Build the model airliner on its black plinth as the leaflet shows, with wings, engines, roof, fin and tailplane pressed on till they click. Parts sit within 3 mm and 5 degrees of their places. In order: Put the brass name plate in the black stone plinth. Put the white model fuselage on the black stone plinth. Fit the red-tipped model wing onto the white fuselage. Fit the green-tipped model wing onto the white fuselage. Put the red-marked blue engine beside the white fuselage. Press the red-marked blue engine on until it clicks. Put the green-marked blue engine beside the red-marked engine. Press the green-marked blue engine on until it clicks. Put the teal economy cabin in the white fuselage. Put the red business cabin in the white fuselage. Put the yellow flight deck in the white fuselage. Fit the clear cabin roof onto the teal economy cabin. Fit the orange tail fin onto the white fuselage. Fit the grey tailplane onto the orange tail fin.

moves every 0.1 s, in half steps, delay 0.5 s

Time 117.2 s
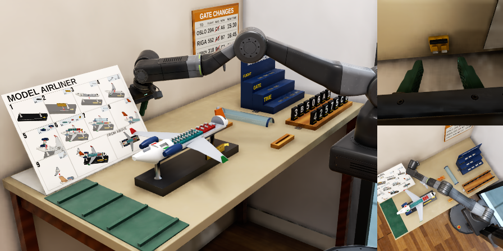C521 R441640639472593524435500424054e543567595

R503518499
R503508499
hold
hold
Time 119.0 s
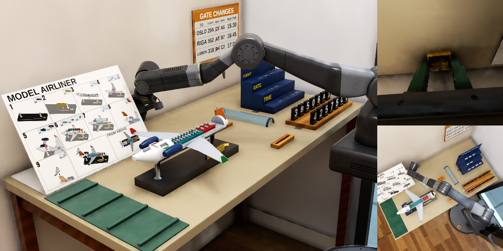C521 R441649640472593524435501424033e542570595

R576458432500454500500
R577460428499452497500
R577462428499450497500
R577462428499450497500
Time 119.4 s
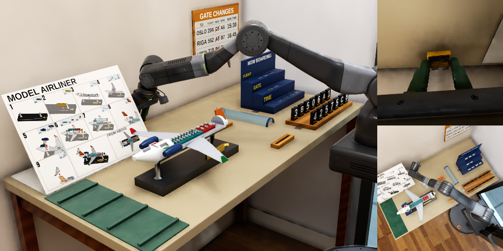C521 R446642634468593520446500416033e549552593

R579462429498450499500
R579462429500450500500
R579462429501450498500
R577460428499450497500
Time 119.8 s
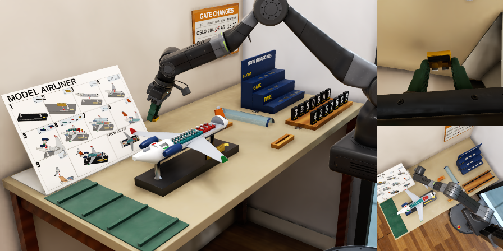C521 R462633619463593509478500402033e562531588

R579460429499450497500
R579462429498450499500
R580462427498450499500
R579464431499452497500
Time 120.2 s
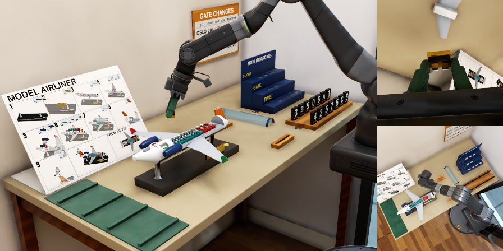C521 R478626604462593495515501401033e575517584

R575468436501454498500
R562480446500462500500
R547496460498472499500
R528508476498482499500
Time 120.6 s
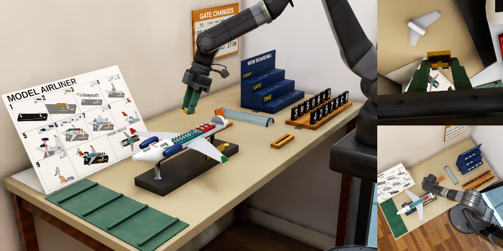C521 R495618589467593482549500413033e589507580

R512512490
R505510498
R502506501
hold
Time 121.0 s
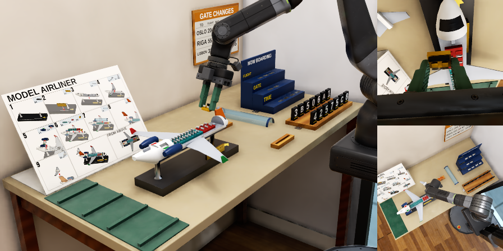C521 R509613576474593474573501431033e598502577

hold
hold
R502506501
R500514500
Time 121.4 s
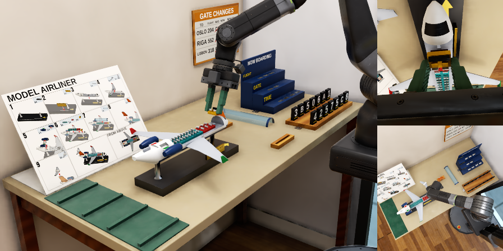C521 R511615574476593472576500435033e597503577

R500522500501498498500
R502526501
R504522501500500500500
R504514501
R504512501
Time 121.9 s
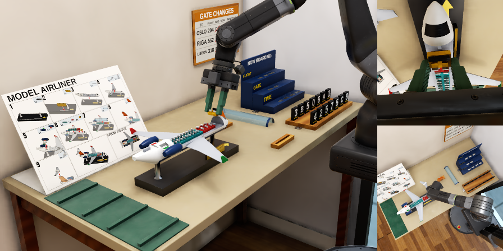C521 R511616574476593472576500435033e596503577

R502512501
R502510501
R502508501
hold
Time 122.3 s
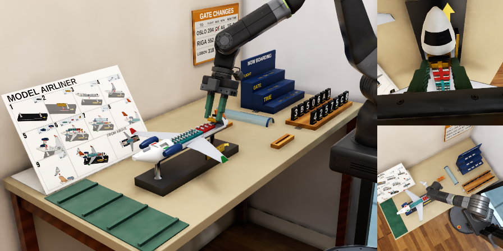C521 R511621574477593472577500436033e593505577

hold
hold
R504498501500500500539
hold
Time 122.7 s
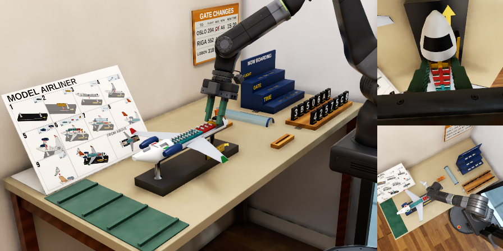C521 R511624574476593471577500436033e592506577

hold
hold
hold
hold
hold
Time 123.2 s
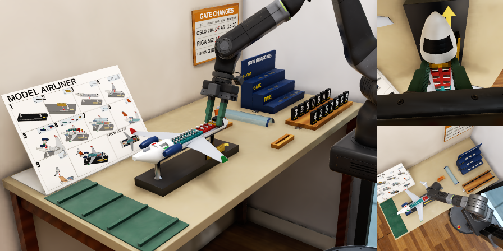C521 R511624574476593471577500436033e592506577

hold
R502492501
R502482501
R504464501
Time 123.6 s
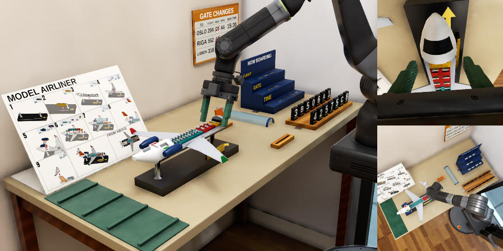C521 R511624574476593471577500436072e592506577

R505446504500502500500
R510444514502508501500
R519456530503518499500
R533480550503532497500
R544506572501544496500
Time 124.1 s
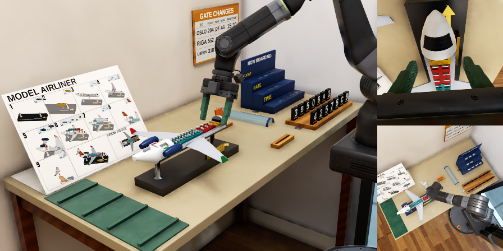C521 R511621574476593471577500436072e594504577

R554526586504552495500
R556534591504554495500
R558536592502556494500
R557536593502558494500
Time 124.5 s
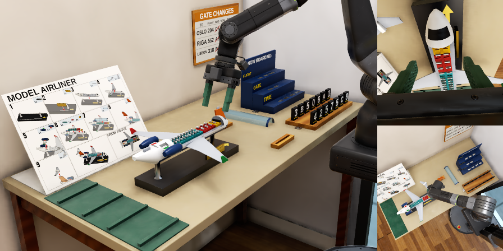C521 R515612580474594476567500426072e602500578

R557536593503558492500
R560536592503556492500
R560536592502556494500
R560536592500558494500
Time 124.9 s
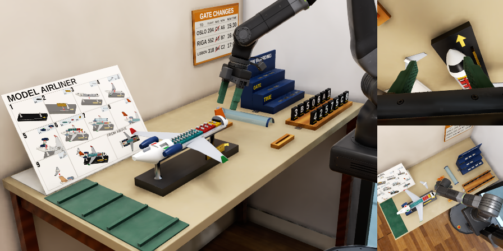C521 R526619599470595489534499406072e607499582

R561538590500558494500
R561538590500556494500
R556536585500552494500
R548534573498546495500
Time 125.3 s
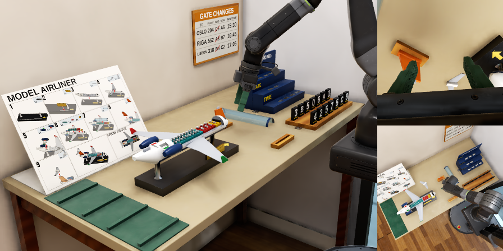C521 R538626618473596502492499400072e606499587

R536528552499534496500
R522518532501520498500
R512510515501510498500
hold
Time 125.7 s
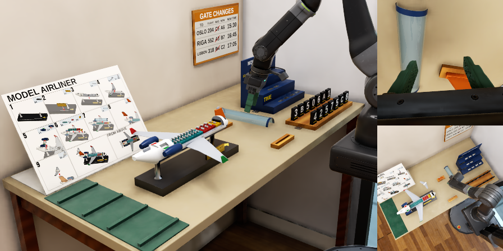C521 R551634637480597510453500412072e603502596

hold
hold
hold
hold
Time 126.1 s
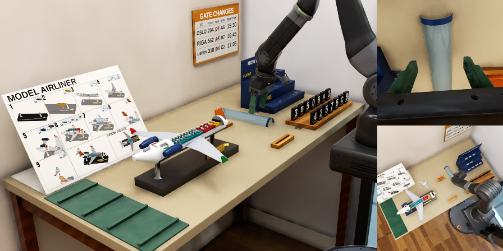C521 R556639645484598512438500421072e600504601

R501500498
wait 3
R494502504
R485506512
R471512521
R462516529
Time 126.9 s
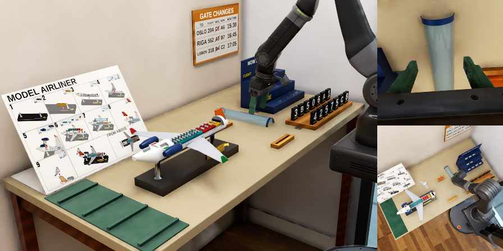C521 R556639645484598513438500421072e600504601

R461522530
R468528524
R480530514
R491528507
R499518502
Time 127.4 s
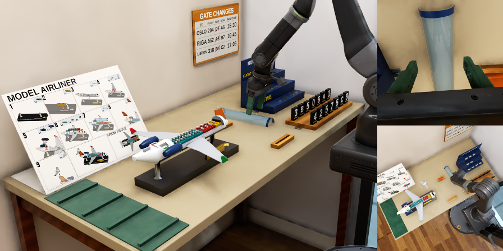C521 R552641648484598513438500421072e595507604

R500510500
R501504498
hold
hold
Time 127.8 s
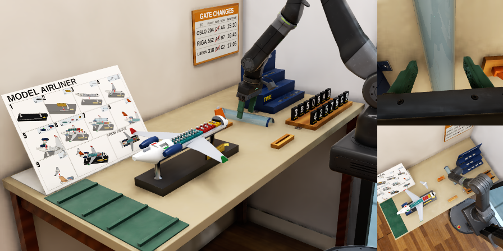C521 R545647653484598512438500421072e588513608

hold
R502498501500500500460
R502498501500500500460
R503498499500500500460
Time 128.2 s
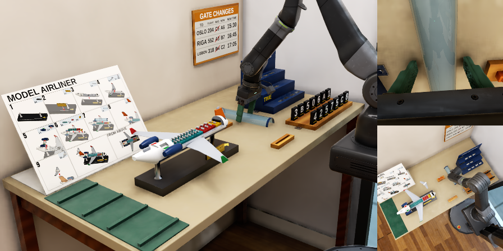C521 R545650653484598513438500421072e587514609

hold
R501498498499500502460
R500498500499500502490
R502492501502500501490
R503478499502500501490
R501454498500500500500
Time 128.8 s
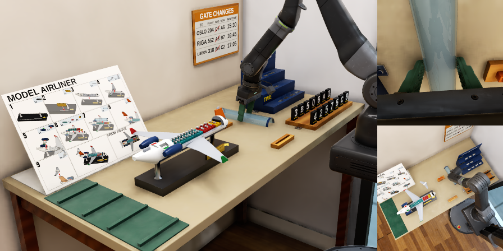C521 R545650653484598513438500421050e587514609

R503428499
R501410498
R498402493500498500500
R490414475500490500500
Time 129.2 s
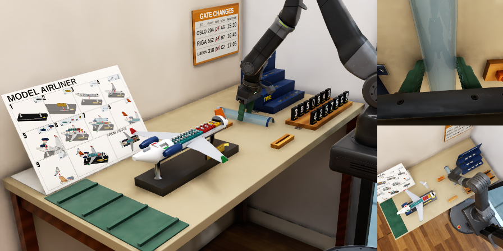C521 R545648653484598513438500421050e589512608

R477434453500478500500
R465456432500468500500
R457474414500462500500
R451484401500456500500
